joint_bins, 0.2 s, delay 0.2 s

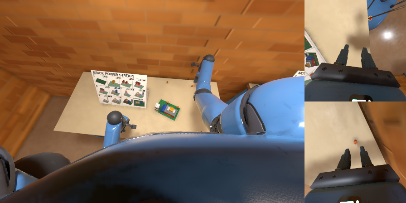R joints 32 38 56 0 -94 99, 563 -522 843, 0 0 -100, 75 -66 0, 31. L joints -21 -21 133 0 -112 70, 280 139 854, 0 0 -100, -76 66 0, 40. Torso joints 678. Base. Camera 91 -14 1582, 42 -9 -90, -22 -98 0

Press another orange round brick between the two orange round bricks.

128 128 128 128 128 128 84 128 128 128 128 129 128 110 113 128 128 128
